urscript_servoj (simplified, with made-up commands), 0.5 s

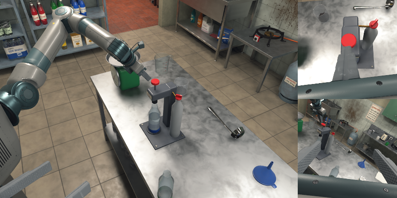R joints 67 37 -22 133 -90 67 2, 485 -42 643, 29 93 -21, 94 -24 26, 128. L joints 25 110 -24 124 70 -77 -96, 447 658 425, 34 48 -81, 80 -60 -2, 0. Torso joints 825. Camera 746 -238 1112, -23 71 -66, 95 31 0
right: servoj([1.1646, 0.6403, -0.3811, 2.3230, -1.5656, 1.1674, 0.0284])
right: rq_move(0)
left: servoj([0.4389, 1.9185, -0.4205, 2.1721, 1.2218, -1.3486, -1.6730])
left: rq_move(255)
set_torso([0.825])

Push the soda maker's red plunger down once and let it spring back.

right: servoj([1.1618, 0.6427, -0.3790, 2.3259, -1.5643, 1.1665, 0.0281])
left: servoj([0.3881, 1.8492, -0.3325, 1.9989, 1.2703, -1.3489, -1.8308])
set_torso([0.826])
